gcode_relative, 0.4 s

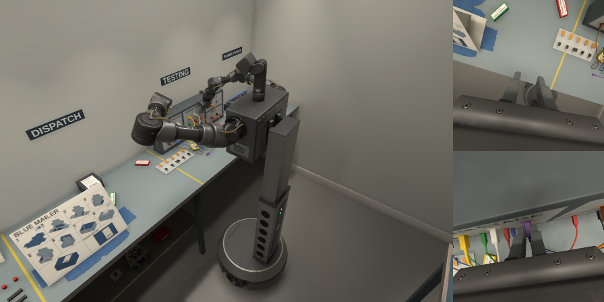R 728 -319 204, 47 -3 -88, -5 -100 0, 11. L 437 393 413, 28 1 -96, 4 -100 0, 30. Base. Camera -519 1079 1231, 46 -64 -61, -81 -58 0

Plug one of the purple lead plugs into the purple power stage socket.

T1 G91 G1 X4.9 Y-1.0 Z-0.2 A-0.2 B-0.8 C-0.1 S0.0
T2 G91 G1 X0.3 Y-0.1 Z-0.2
M100 (base) 0.4 0.0 0.0
